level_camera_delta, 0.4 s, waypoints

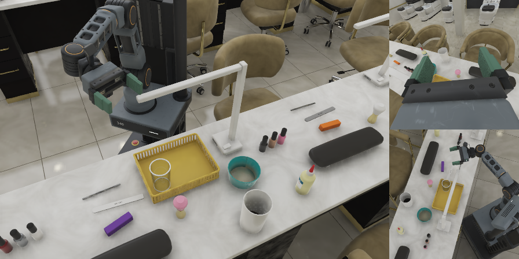R -174 528 604, 77 15 -62, -62 -6 -78, 94. Camera 973, 1 73 68, 100 -2 0

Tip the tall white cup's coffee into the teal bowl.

R505582448500499501500
